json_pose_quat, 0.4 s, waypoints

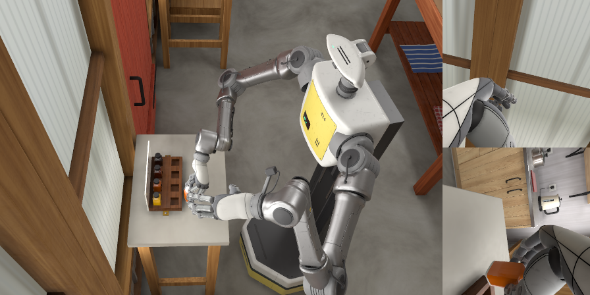R 596 0 98, 65 13 -75, -20 98 0, 26, tips 15 30 133, 25 73 135, 7 72 135, -12 47 60. L 586 282 610, 20 -73 -66, -98 -18 -9, 104, tips 9 10 133, 25 -112 135, 7 -113 135, -11 -113 131. Camera 755 815 1640, -18 -54 -82, -97 25 5
{"right": {"position": [0.596, 0.000, 0.098], "rotation": [0.350, -0.092, 0.931, 0.036], "gripper": 0.026, "thumb": [0.015, 0.030, 0.133], "index": [0.025, 0.073, 0.135], "middle": [0.007, 0.072, 0.135], "ring": [-0.012, 0.047, 0.060]}, "left": {"position": [0.586, 0.282, 0.610], "rotation": [0.231, 0.687, -0.596, 0.344], "gripper": 0.104, "thumb": [0.009, 0.010, 0.133], "index": [0.025, -0.112, 0.135], "middle": [0.007, -0.113, 0.135], "ring": [-0.011, -0.113, 0.131]}}

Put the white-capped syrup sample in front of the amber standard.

{"right": {"position": [0.622, -0.051, 0.095], "rotation": [0.352, 0.077, 0.932, -0.027], "gripper": 0.011, "thumb": [0.018, 0.058, 0.123], "index": [0.024, 0.059, 0.131], "middle": [0.006, 0.057, 0.130]}, "left": {"position": [0.586, 0.281, 0.610], "rotation": [0.230, 0.687, -0.597, 0.345]}}
